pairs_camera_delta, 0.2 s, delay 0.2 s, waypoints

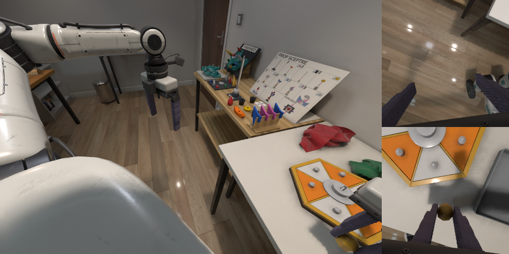R 359 260 311, 0 76 65, 46 57 -68, 33. L -102 -31 529, 0 77 64, 74 43 -52, 128. Base. Camera 468, 0 -77 -64

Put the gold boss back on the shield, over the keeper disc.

R: position x=+53 y=-61 z=+28 rotation rx=-0.4 ry=-10.1 rz=-8.5 grip=-33 | L: position x=-1 y=+0 z=+0 | base forward=+0 left=+0 turn_left=+0.0
